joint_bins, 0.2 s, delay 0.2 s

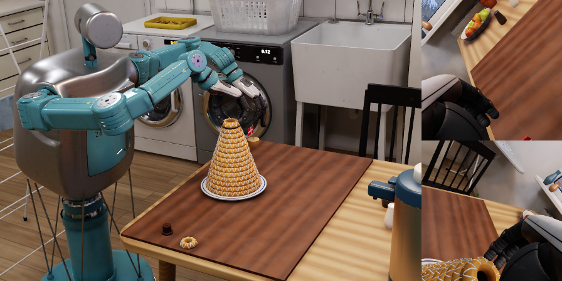R joints 110 6 -74 79 71 -75 34, 587 87 239, 2 2 -100, 76 65 3, 40, tips 16 18 124, 21 73 125, 4 73 125. L joints 94 88 -74 126 65 -67 44, 497 386 136, 1 4 -100, -100 -3 -1, 47, tips 15 -15 124, 22 -77 125, 4 -78 125. Torso joints 165. Base. Camera 1425 -1375 881, -49 78 -39, 86 51 -5

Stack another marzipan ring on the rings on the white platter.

128 128 128 128 128 128 128 67 128 128 128 128 128 128 128 128 128 128 128 128 128 128 128 128 62 128 126 128 128 128 128 128 128 128 128 128 128 128
